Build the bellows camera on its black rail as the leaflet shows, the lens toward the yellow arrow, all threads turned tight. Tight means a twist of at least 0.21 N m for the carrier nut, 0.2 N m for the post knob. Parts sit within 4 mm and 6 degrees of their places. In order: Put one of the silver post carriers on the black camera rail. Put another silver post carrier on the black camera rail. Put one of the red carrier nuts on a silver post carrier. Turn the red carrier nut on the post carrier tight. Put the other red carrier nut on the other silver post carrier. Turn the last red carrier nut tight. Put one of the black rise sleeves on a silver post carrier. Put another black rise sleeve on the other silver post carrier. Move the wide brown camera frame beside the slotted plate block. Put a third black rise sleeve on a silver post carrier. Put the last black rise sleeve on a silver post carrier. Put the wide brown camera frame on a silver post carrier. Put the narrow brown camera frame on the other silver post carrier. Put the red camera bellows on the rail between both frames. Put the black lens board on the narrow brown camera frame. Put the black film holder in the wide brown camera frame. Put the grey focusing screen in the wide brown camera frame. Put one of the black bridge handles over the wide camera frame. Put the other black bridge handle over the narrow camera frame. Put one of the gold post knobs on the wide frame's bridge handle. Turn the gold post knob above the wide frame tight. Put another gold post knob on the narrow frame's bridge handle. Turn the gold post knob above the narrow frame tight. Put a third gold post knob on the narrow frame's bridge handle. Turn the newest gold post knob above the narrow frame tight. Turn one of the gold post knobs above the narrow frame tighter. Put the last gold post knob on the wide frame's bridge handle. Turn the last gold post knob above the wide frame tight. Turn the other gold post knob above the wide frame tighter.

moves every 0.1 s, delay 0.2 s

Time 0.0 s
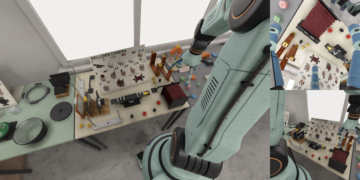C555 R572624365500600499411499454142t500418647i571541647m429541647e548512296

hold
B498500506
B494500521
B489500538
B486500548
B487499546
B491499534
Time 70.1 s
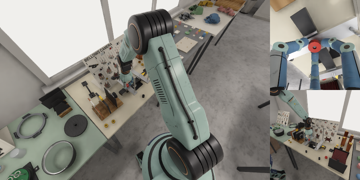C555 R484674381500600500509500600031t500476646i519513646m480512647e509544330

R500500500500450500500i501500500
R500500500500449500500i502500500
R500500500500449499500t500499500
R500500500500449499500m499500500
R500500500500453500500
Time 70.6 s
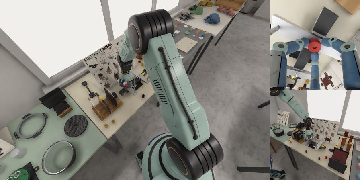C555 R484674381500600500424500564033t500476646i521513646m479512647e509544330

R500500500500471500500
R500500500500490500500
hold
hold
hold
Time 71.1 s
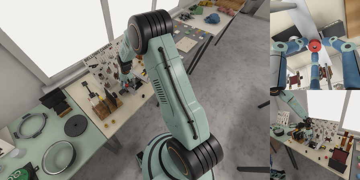C555 R484674381500600500401500515034t500475646i522513646m478512647e509544330

hold
hold
R500501500
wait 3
R500500500500497500500t500504500i496498500m505498500
R500499500500494500500
R500499500500498500500t500504500i496498500m505497500
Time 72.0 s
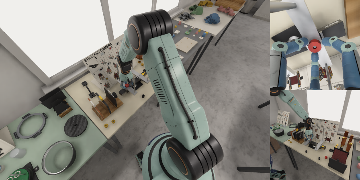C555 R484674381500600500401500513033t500476646i521513646m479512647e509544330

R500500500500506500500t500504500i496497500m505497500
R500500500500523500500t500499500i496497500m500499500
R500500500500540500500t500503498i496498498m505497497
R500501500500548500500t500509496i490495495m511492494
R500500500500550500500t500514494i485492491m516489490
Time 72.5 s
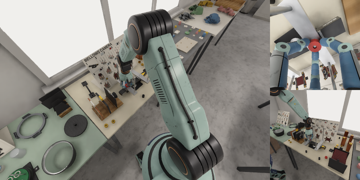C555 R484674381500600500406500534026t500478647i518510647m482511648e509544330

R500500500500550501500i484492492m516490491
R500500500500550501500
R500499500500550500500
R499499500500549500500
R499499500500549501500
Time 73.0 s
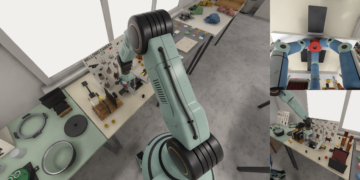C555 R484674381500600500472500596023t500479646i517509646m484509646e509544330

R499499500500549501500
R499499500500550500500
R499499500500546500500
R499499501500528500500
R499499501500511500500
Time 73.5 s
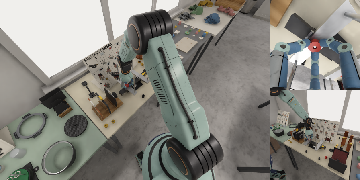C555 R484674380500600500560500580023t500480646i517510646m483510646e509544330

hold
hold
R499499501501503501500t500509496i488494494m512492494
Rt500503499i496498498m504497498
R499499501500484500500t500499500i501500500m499501500
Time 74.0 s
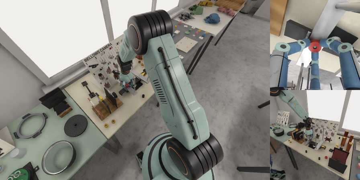C555 R484675380500600500575500566024t500480646i517510646m483510646e509544330

R499500501500461500500t500497500i503501500m498502500
R500500500500451500500t500497500i503501500m499502500
R500500500500449500500m500501499
R500500500500449500500i502501500m498501500
R500500500501449499500i502501500m498501500
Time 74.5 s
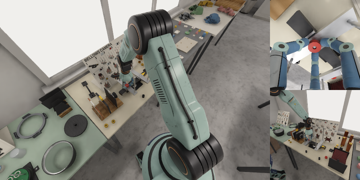C555 R484674381500600500529500596030t500476646i519511646m480511647e509544330

R500500500501449499500
R500500500500449500500
R500500500500449500500t500499500
R500500500500449499500
R500500500500449499500
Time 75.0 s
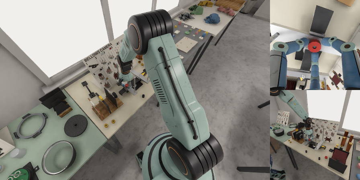C555 R484674381500600500437500578033t500476646i521512646m479512647e509544330

R500500500500453500500
R500500500500470500500
hold
hold
hold
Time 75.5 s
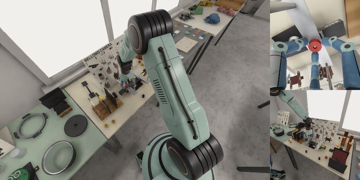C555 R484674381500600500401500514034t500475646i521512646m479512647e509544330

R500500500500497500500t500504500i496498500m505497500
R500500500500495500500
R500500500500498500500t500504500i496498500
R500500500500506500500t500499500i496497500m505497500
R500500500500524500500t500502499i497498498m504498498
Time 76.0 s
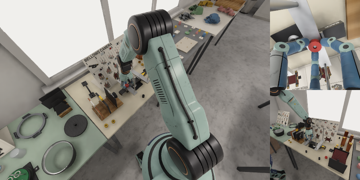C555 R484674381500600500401500510027t500478647i519511647m482510647e509544330

R500500500500541500500t500508497i491495495m509495495
R500500500500548500500t500512495i485494492m513491492
R500499500500549501500t500513495i483493492m515489491
R500499500500549501500t500512495
R500499500500550500500i484494492
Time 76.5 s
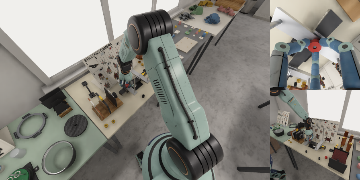C555 R484675381500600500425500566024t500479646i518508646m484510646e509544330

R500499500500550500500m515489491
R500499500500550501500
R500499500500550501500
R500499500500549501500
R500499500500549500500i484495492m515488491
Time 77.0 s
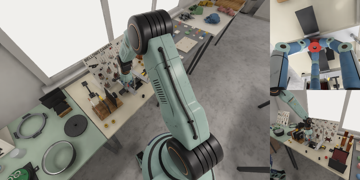C555 R484675380500600500519500598023t500480646i517509646m484510646e509544330

R500499500500546500500
R500499500500528500500
R500499500500510500500
hold
hold
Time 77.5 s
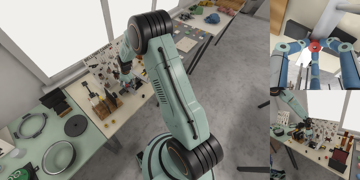C555 R484675381500600500573500569023t500480646i517509646m484510646e509545330

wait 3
R499498500i484495493
hold
hold
R500498500500505501500t500509496i488496494m512491493
Rt500503499i496499498m504497498
R500498500500484500500t500499500i501500500m499501500
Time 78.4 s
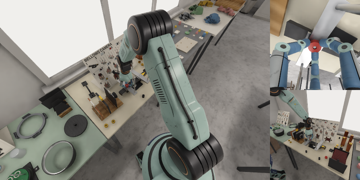C555 R484675380500600500573500568023t500480646i516510646m483510647e509544330

R500499500501461499500t500497500i503501500m498501500
R500499500500451500500t500497500i503501500m499502500
R500500500500450500500
R500501500500449500500t500500499
R500501499500449499500t500500499i502501500m498501499
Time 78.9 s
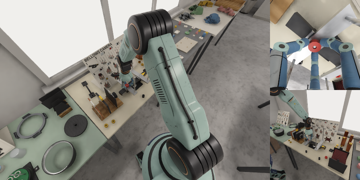C555 R484674381500600500537500593030t500477646i519511646m480511647e509544330

R500500500500449499500t500499500
R500500500500450500500t500499501
R500500500500449500500m499500500
R500500500500449500500
R500500500500449499500
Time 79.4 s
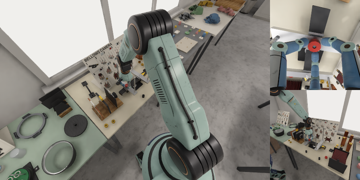C555 R484674381500600500438500578034t500475646i521512646m479513646e509544330

R500500500500453499500
R500500500500470500500
hold
hold
hold
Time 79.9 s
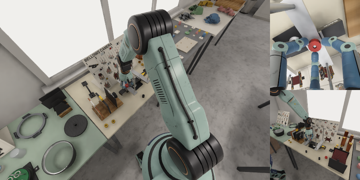C555 R484674381500600500401500516034t500475646i521512646m478512646e509544330

hold
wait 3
R500501500500497500500t500505500i496498500m504498500
R500501500500495500500
R500500500500498500500t500505500m504498500
R500500500500505500500t500499500i501500500m504498500
